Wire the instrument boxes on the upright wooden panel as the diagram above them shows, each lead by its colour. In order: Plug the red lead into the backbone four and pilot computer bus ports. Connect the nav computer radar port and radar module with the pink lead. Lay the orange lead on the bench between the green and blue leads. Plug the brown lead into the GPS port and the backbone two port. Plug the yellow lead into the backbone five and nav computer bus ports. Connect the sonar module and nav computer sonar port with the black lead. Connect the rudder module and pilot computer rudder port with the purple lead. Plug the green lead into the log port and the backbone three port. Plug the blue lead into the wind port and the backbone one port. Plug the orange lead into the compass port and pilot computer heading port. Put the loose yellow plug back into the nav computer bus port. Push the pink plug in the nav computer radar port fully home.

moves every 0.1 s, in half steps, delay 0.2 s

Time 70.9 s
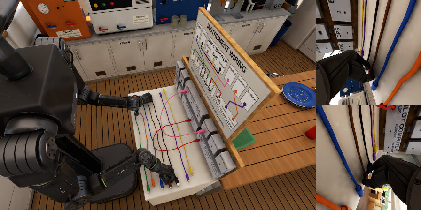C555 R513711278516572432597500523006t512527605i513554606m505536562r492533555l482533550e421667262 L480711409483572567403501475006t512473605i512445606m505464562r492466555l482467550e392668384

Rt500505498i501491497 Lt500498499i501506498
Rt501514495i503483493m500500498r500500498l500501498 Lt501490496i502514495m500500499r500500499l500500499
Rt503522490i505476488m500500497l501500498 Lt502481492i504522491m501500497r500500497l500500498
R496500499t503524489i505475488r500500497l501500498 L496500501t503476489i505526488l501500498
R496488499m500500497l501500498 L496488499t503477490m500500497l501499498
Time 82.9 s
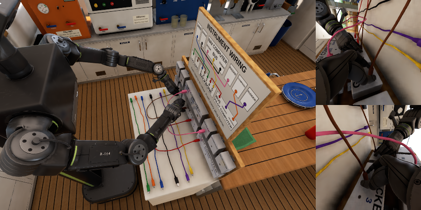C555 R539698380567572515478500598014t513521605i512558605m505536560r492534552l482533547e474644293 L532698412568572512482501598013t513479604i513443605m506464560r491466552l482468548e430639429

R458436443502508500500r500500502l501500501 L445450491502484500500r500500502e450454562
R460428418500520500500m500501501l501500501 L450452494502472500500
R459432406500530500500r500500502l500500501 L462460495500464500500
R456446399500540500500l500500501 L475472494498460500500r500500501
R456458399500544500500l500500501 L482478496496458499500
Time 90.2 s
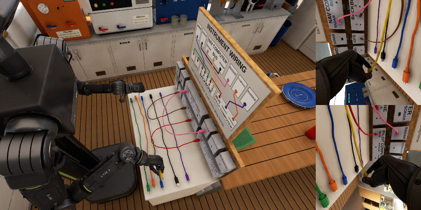C555 R499691284534572440587500550002t514530604i513550605m506538553r491535547l482535543e407663251 L469691413505572569400500507000t507468603i514449605m506462552r492464547l481465543e370662397

R472444574495468503500 L529446447500530502500
R504454597491464504500 L563452443500536502500t506482492i498517492
R526468613491460504500 L578462438500542500500
R536478617491458504500 L583468436500544500500
R542488619491458504500 L582470431500544500500t509485494i496517491
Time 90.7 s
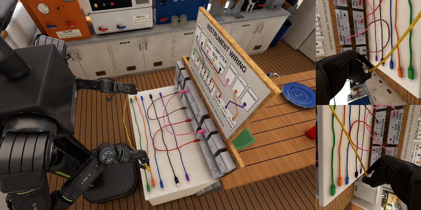C555 R487682295550570449569504572002t514530604i513550605m506538553r491535547l482535543e404660245 L466682402523572566406500534000t505466601i520452605m506462552r492464547l481465543e366658406

R546494618491458504500 L580472431500544500500
R553504615491458504500 L582474431498544500500
R560510611493456504500t501523490r500501500 L584478432498546500500
R566518604493456504500 L588478435498546500500
R571524597493454504500 L589478437498546500500
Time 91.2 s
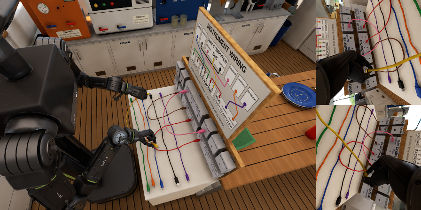C555 R495680318560569459547511588002t514530604i513550605m506538553r491535547l482535543e419666256 L482677389540572557419499559000t502465601i516451604m506462552r492464547l481465543e382661410

R576532586491454504500 L592478440498546500500
R581538575491454504500 L596480443498544500500
R587544558493454504500 L603480448498544500500
R592548545493454504500 L608480454498544500500
R597552525493454504500 L612482461498546500500
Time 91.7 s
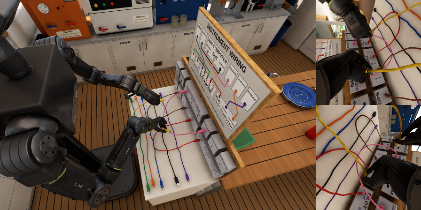C555 R513687340569568477513520597002t513530604i513550605m506538553r491536547l482535543e445664266 L504672374557572539444499583000t502465601i516451604m506462552r492464547l481465543e410659414

R596550511493456504500 L610484471498544500500
R581538499495464503500 L590488484498538500500
R559522495497472503500 L563490494498528500500
R532510495498484501500 L533492500
hold
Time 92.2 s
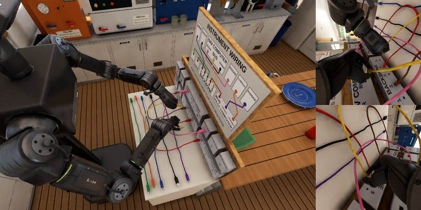C555 R531697345572569493485525596002t513530604i513550605m506538553r491536547l482535543e461656267 L525670367566572522470499595000t502466601i516452604m506462552r492464547l481465543e428651416

Rt503520492i504480492 Lt512487496i500514494
Rt501513495i502487495r500500499 Lt511494499i499507497
Rt501510497i502489497 L499500498t511496500i499505498
Lt509494499
Lt504492498
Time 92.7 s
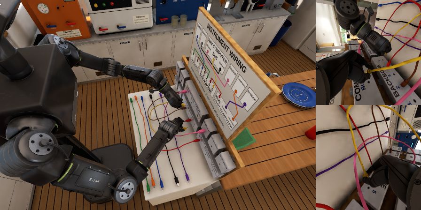C555 R535698345572569497478526594002t513530604i513551606m506538553r491536547l482535543e465653266 L530669367567572517476500597000t503468602i515451604m506462552r492464547l481465543e432648417

Ri502489496 Lt501491497
hold
hold
hold
R518496502500498500500 L517500506499492504500
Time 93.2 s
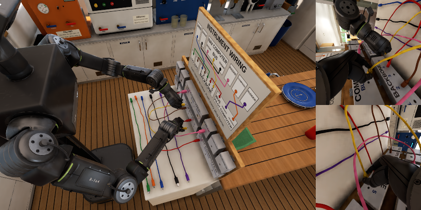C555 R535698345572570497478526594003t513529605i514551606m506538553r491536547l482535543e465653267 L530669366567572517476500597002t507470603i514449605m506462552r492464547l481465543e432648417

R536494504 L533500510498484510500
R546494507t502512496 L542500512497480512500
R540494505 L537500511498482510500t502491497i501509497
R522496503 L521498507499488506500t501489496i501512496
Lt500486495i501514495
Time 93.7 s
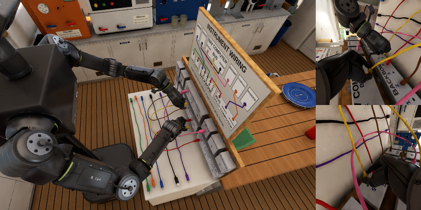C555 R541698346572570498477526594003t513529604i514551606m506538553r491536547l482535543e469651270 L535670368562576521469500595001t507469603i514449605m506462552r492464547l481465543e437647413

Lt503493498i501508498
hold
L498500500
R500498500
hold
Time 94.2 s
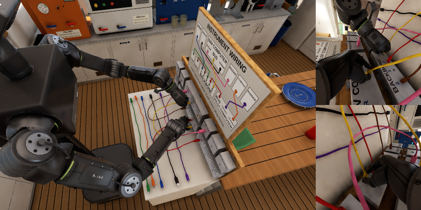C555 R542697346572570498477526594003t513529604i514551606m506538553r491536547l482535543e470650270 L537669369560577523465499594001t504469603i514450605m506462552r492464547l481465543e438646412

hold
hold
R498500500500498502500 L500498500499488504500
R500502502 L502498500499478506500
R501504502500496502500 L504500499499480506500
R505502505 L505500497
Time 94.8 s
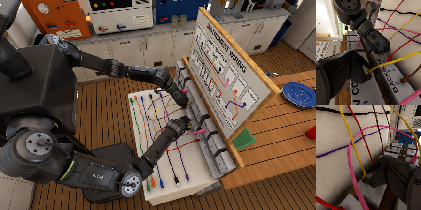C555 R543697346572570498477526594003t513529604i514551606m506538553r491536547l482535543e470650271 L537670369559577524464499593001t505469603i515450605m506462552r492464547l481465543e438647412

R505500503 L506500499
R507498504 L508498502
R506498501
Lt502489497i500509497
Rt501512496i501489496 Lt502487495i501510496
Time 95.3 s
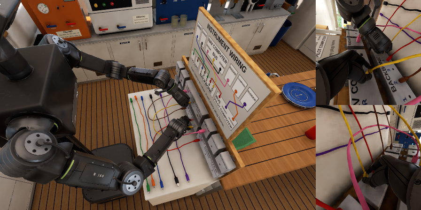C555 R544698347571570499475526593002t514530604i514550605m506538553r491536547l482535543e472649272 L538670369555579528456499590001t506470603i515450605m506462552r492464547l481465543e440647410

Rt501514495i501486495 Lt502484494i501513495
Rt501516493i502484494 Lt503482493i502514494
Rt501519492i503482493 Lt504481492i502516493
Rt502521491i504480491 Lt505480491i502517492
Rt502522490i505477490 L502500499t505480492
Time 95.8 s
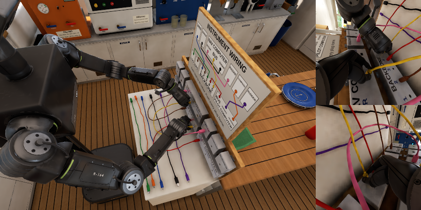C555 R544698347571570499475526593001t514531604i513550605m506538553r491536547l482535543e472649272 L538670369555579528456499590000t503469602i515452604m506462552r492464547l481465543e440647409

Lt508482494i499514494
Lt515484496i500515493
hold
Lt519483495i503513493
hold
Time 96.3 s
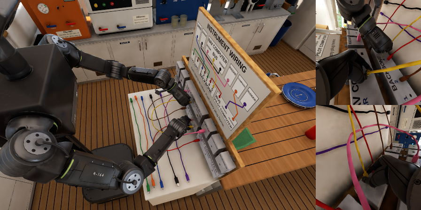C555 R544698347571570499475526593001t514531604i513551606m506538553r491536547l482535543e472649272 L539669370555578528456499590000t495463599i515460602m506462552r492464547l481465543e440647410

hold
Lt519487498i501506497
Lt518497503i500499501
Rt500522490 Lt517502505i499496503
Lt517502504i499498501
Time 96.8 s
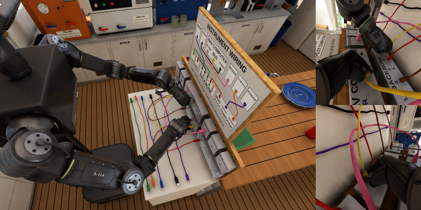C555 R544698347571571499475526593001t515531604i513551606m506538553r491536547l482535543e472649272 L539670369555579528456499590000t496456596i516465600m506461552r492464547l481465543e440647409

Lt517499503
Lt518497502
hold
hold
hold
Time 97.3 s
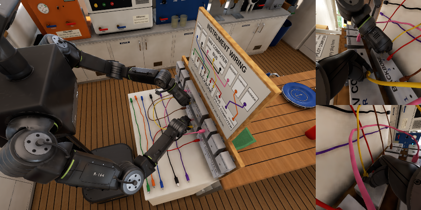C555 R544698347571571499475526593001t514531604i513551606m506538553r491536547l482535543e472649272 L539670369555579528456499590000t495460599i516462602m506462553r492464547l481465543e440647409

R503498497t500524489i505474487 L499500496t518495501i500502499
R503496497t501525488i506473486 L501500494t518494501i500503499
R507496497 L505500497
R508498500i505473486 L508498502
R514498501 L511498507
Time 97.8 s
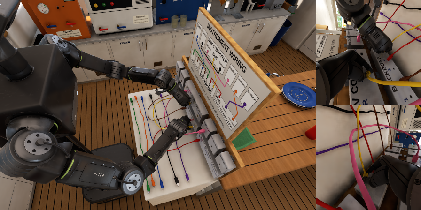C555 R544698347571571499475526593001t514531604i513551605m506538553r491536547l482535543e472649272 L539670369555579528456499590000t495460599i516462602m506462553r492464547l481465543e441647409

R516498502 L513500507
R520498503 L517500506t518491499i500504498
R522500503 L521502507t519488498i501506497
R524500504 L523500508t519487497i501507496
R524502502 L519504505t513492498i501503499
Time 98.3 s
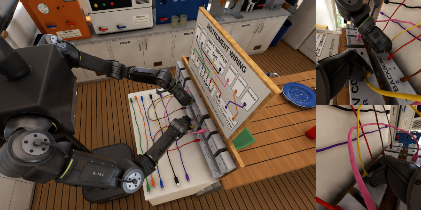C555 R545697347571571499475526593001t515531604i514550605m506538553r491536547l482535543e473648274 L540670370555579528456499590000t494459598i516466600m506462553r492464547l481465543e442645408

Rt501526487i504473486 Lt507492496i501503498
R513500499 L504500501t507490495i501505497
R506500499 L499500498t508487494i502508495
R499500498 L493498496t508487493i502508495
R497500497 L491498496
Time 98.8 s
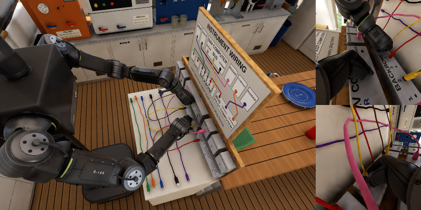C555 R547698348571571499475526593001t517531604i514550605m506538553r491536547l482535543e474647275 L543670370555578528456499590000t508454599i517469598m506461552r492464547l482465542e443645408

Lt507491495i501504497m500501499r499499499l500500499
Lt505499501i500496501m500500498r499499498l500499498
Lt504508505i499488504
Lt504509506i499487505m500501500r500500501l500500501
L494500499t502517506i499483506m500502507r500502507l501502506
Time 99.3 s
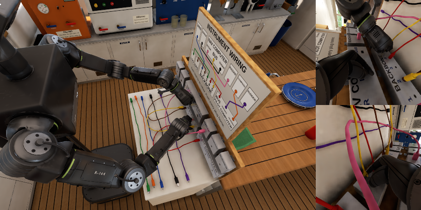C555 R547698348571571499475526593001t516531604i514550605m506538553r491536547l482535543e473648274 L542670370555579528456499590000t508454599i517469598m506461552r491463546l481464541e443645408

L481504495505502503500t501521505i498479505l501503506
L465508492511504505500t502521503i498479504
L459514492521510507500t503513501m499500505
L462518495529514509500i499495501m500500504r500500502l500500501
L472522497533518510500t502502500l500500501
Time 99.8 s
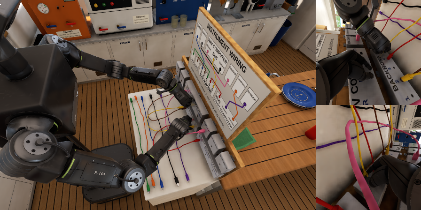C555 R547698348571570499475526593001t515531604i514550605m506538553r491536547l482535543e473648274 L540671369554579529457496590005t509473606i515447604m506463558r491465552l482467547e441646409

L480524499537518511500l500500501
L485526503537518511500t501500499i499500500r500500502l500500501
L489528504537518511500l501500501
L492530508537518511500t501500499l501500501
L493536511536518513500i499501501r500501501
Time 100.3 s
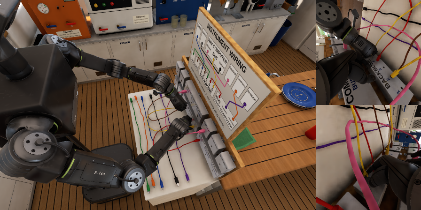C555 R546698347571570499475526593001t515531604i514550605m506538553r491536547l482535543e473648274 L533676370553573542470470590013t512478605i513442605m506463562r491465554l481467548e443644410

L498548518532516512500l500500501
L502560527525512508500
L503564532516508504500
L502560533508504502500
L499546529
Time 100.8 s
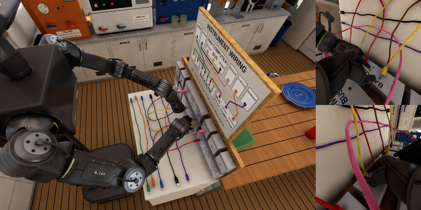C555 R546698347571570499475526593001t515531604i514550605m506538553r491536547l482535543e473648274 L533686374554566553483447583013t512478604i512443606m506463562r491466556l482467550e445643409

L497532520
L495518511
hold
hold
Rt503526487
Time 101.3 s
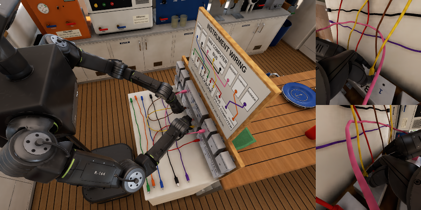C555 R546698347571570499475526593001t515531604i514550605m506538553r491536547l482535543e473648274 L533694379554565553485446582013t512478604i512443606m506463562r491466556l482467550e444644409

hold
Rt501520492i503479491 Lt500498500i500505500
Rt500507498i501493498 Lt500495500i501507500
Rt500499500i500501500 Li501507499
Rt500499500 Lt500496500i501507499
Rt500498500i500501500 Lt500496500i500506500
Rt500498500i500501500 Lt501496499i501505499
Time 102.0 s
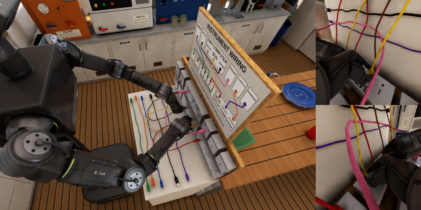C555 R547698347571570499475526593003t516530604i514552606m506538553r491536547l482535543e473648274 L533694379554565553485446582006t512475604i513449606m506463562r491466556l482467550e444644409

Rt499494500i499505500m500500501r500499501l500500501 Lt501486495i502513494m500500498r500500498l501500498
Rt498491500i499508499m500499505l500500502 Lt502478491i504520489m500500497
Ri499506499r500500504l500498504 L498498500t502477490i504521489r500500497
Rt498496500i499502500m500500505r500499503l501497504 Lt503477491i504521490m500500497l500500498
R494498499m500500505r500499506l501498504 Lr500500498
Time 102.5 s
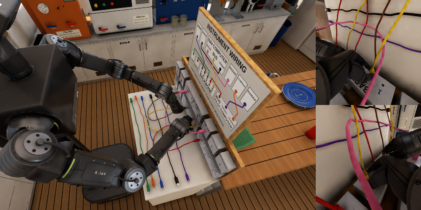C555 R547698347571570499475526593012t515524604i513557606m506538554r491535548l481535544e473648274 L533694379554565553485446582002t513473604i513452605m506463560r491466554l482467548e444644409

R478494497l501500503 Lm500500497r500500498l500500498
R462484495r500500504 L499496498r500500498
R455458489502500500500l500500501 L496486491
R459430482506502501500m499500501r500500501l500500501 L494472482498500500500m500500498r500500498l500499498
R467410476514502503500 L490452473489500495500
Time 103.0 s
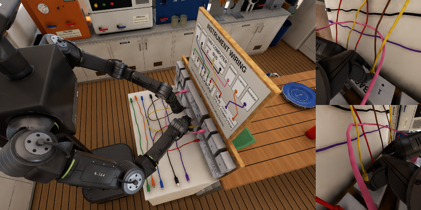C555 R543696347571570499475526593017t513519604i512560606m506537561r492534555l482533549e471649270 L533694379554565553485446582002t512472604i514452605m506463556r491467551l482467546e444644409

R472398469520502503500 L486440466476498490500
R476396463526502504500 L483438469466498488500m500500498r500499498l500499498
R480396456530502505500 L482444473460498486500
R488400448529502507500 L484450480459498484500e464516520
R494408441525500506500 L488452483457498484500e463516518
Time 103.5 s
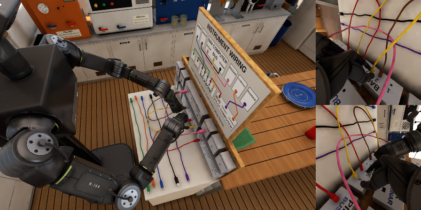C555 R537677341570571507476514596016t513519604i512560606m505537562r492534555l482533550e469648256 L531684372557569544481458589002t512472604i514452605m506463554r492466549l482465543e440645413

R499428442518500504500 L492450484457498484500
R504450450 L494448484459500484500r500499499
R504474468 L497452487464500485500
L500460490474500490500
L501474494483500494500
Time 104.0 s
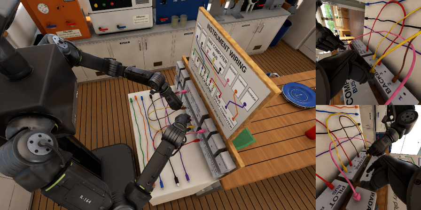C555 R536662331567572516477500597016t513519604i512560606m505537562r492534555l482533550e468644246 L530674368564573525477487597002t512472604i514452605m506463553r492466548l482465543e434647416

hold
hold
R498498500 L496498499
hold
hold
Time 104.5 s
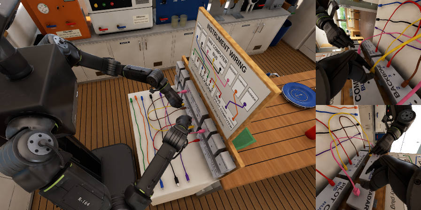C555 R536661329567572517477500597016t513519604i512560606m505537562r492534555l482533550e468643244 L530669366567572516477500597002t512472604i514452605m506463553r492465547l482465542e433647417

L516496504500496498500
L533494508501494496500
L541494510501492496500
L535494508
L519494505500496498500
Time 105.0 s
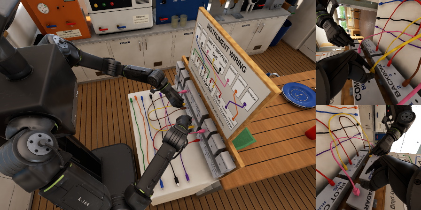C555 R536661329567572516477500597016t513519604i512560606m505537562r492534555l482533550e468643244 L533669367568571517475500597002t512472604i514452605m506463553r492465547l482465542e435647415

L508496502
hold
hold
hold
hold
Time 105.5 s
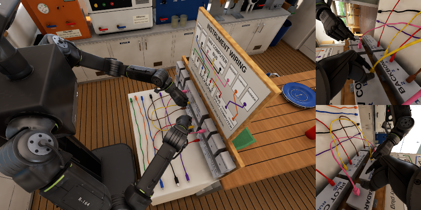C555 R536661329567572517477500597016t513519604i512560606m505537562r492534555l482533550e468643244 L537668368568571519473500596002t512472604i514452605m506463553r492465547l482465542e437646414

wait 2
L500498500
L504498499500500502500t504478491r500499500
L506500499
L506500499
L506500501
L508498502
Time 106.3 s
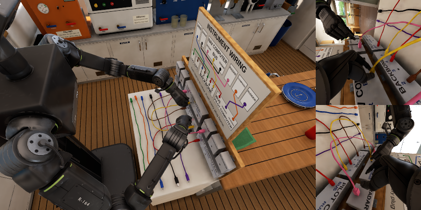C555 R536661329567572517477500597016t513519604i512560606m505537562r492534555l482533550e468643244 L538668368567571519473500596002t513472604i514452605m506463553r492464547l482465542e438646414

Lt501484493i503516492m500499500
hold
Lt499500502i499497503m499501510r500502508l501502508
Li499498502
Lt500498501i500500501
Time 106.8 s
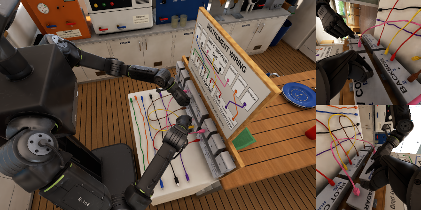C555 R536661329567572517477500597016t513519604i512560606m505537562r492534555l482533550e468643244 L540668368567571519473500596000t512466603i515459603m506462553r492464547l482465543e439645413

R497498503t499502500i500497500 L493496503t501502500i500497500l500500502
R489498520501504502500t500503500i501495499 L476484513500502500500t501508500i499490500r500500501
R478500542502508509500t501511498i502488497m500500499r500500499l500500498 L455472526t501513500i499486500
R467506570504516517500t500501500i500497500m500500501r500500501l501500500e501532564 L435462550i499488499
R462514590507522524500t500507498i500492498m500500499r500500499l500500499 L426460571500502500500
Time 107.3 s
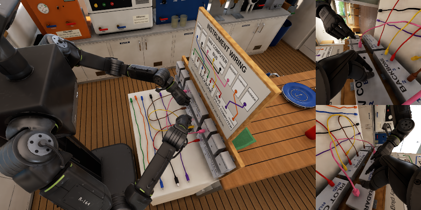C555 R535661332566573516478499598010t513523604i514554605m505537562r492534555l482533550e468644246 L537666370567571519474500596004t513473605i513449606m505464563r492466555l482467550e437645416

R465522594510528529500t499496501i499505501m500500501r500500501l500500501 L429466592500504502500
R473528586510532529500 L434474604
R482534574509532531500 L445486610500504502500e431468572
R489540563509532531500 L451494610e434468562
R494544558511532531500 L463500594500504500500e446472547
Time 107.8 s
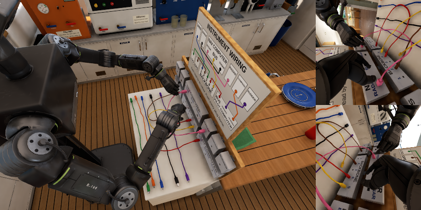C555 R529666350553585509499491600011t512523604i513555605m505537562r492534556l482533550e467651264 L523660388568572517476500597014t513480605i513442605m505463563r492466556l482467550e423640432

R498550553511532531500e495510563 L475504572
R501556548511530531500e507498549 L486504542
R506564543509530531500e516488537
R514574538510530529500e511490542
R516588535509528525500
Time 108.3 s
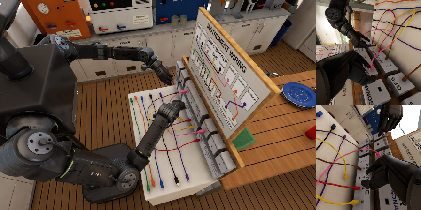C555 R528678361532594505524486596012t512522604i513556605m505537563r492534556l482533550e467653277 L518661402568572516477500597014t513480605i513442605m505463563r492466556l482467550e414636439

R519604531506518516500
R521612524
R521602513501502502500
R518582504
R511554498
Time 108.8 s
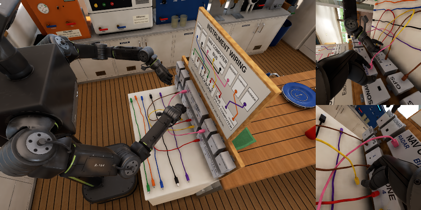C555 R532699368521598505538487592012t512522604i513556605m505537563r492534556l482533550e467652288 L518661403568572516477500597014t513480605i513442605m505463563r492466556l482467550e414636439

R505534497
R501518496
hold
hold
hold
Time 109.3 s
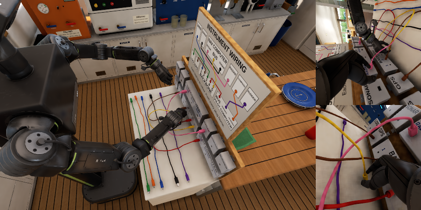C555 R534708369521598506538487592012t512522604i513556605m505537563r492534556l482533550e468651291 L518661402568572516477500597014t513480605i513442605m505463563r492466556l482467550e414636439

hold
hold
hold
R497496497
hold
hold
hold
R499500498
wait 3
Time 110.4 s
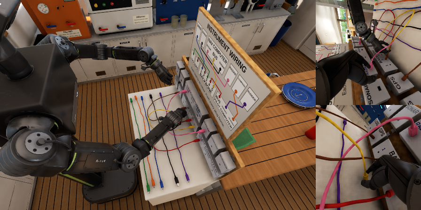C555 R534708368521598506538487592012t512522604i513556605m505537563r492534556l482533550e467651291 L518661402568572516477500597014t513480605i513442605m505463563r492466556l482467550e414636439

Rt500503500i499499500
Rt500506500i500496500
hold
Rt500505500i500496500
Rt500504500i500496500
Rt500501500i500499500
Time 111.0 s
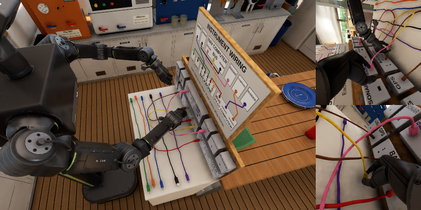C555 R534708368521598506538487592005t512528605i513552605m505537562r492534556l482533550e467651291 L518661402568572516477500597014t513480605i513442605m505463563r492466556l482467550e414636439

Rt501509497i501491497m500500499r500500499l501500499
Rt502518493i503483493m500500497r500500497l501500498
R497496497t503523490i504478490
R495484497m500500497l501500498
R491466494500500498500i504478490m500500497r500500498l500500498
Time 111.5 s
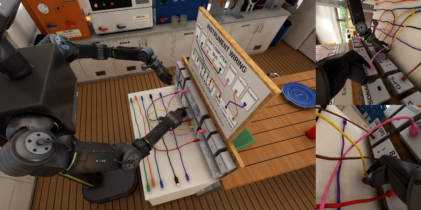C555 R534708368521598506538487592002t513530604i513551605m505537561r492534554l482533549e467651291 L518661403568572516477500597014t513480605i513442605m505463563r492466556l482467550e414636439

R481436491498494491500r500500498 L497498495
R474414488496486483500m500500497r500500498l500500498
R470410487494478474500
R474420488491472469500m500500498r500500498l500501498 L499498498
R480432491490470465500m500500498r500500498
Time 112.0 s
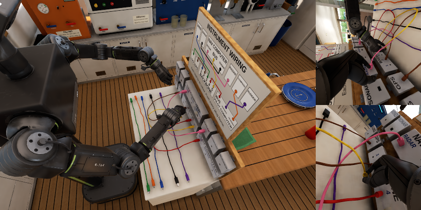C555 R531697367527596505533486593001t513530604i513551605m505537557r492534551l482533546e466653286 L518661402568572516477500597014t513480605i513442605m505463563r492466556l482467550e414636439

R483442494490470465500
R485448494490468465500m500500498r500501498l500501498
R489450495490468465500
R493450496490468465500
R497452497490470465500
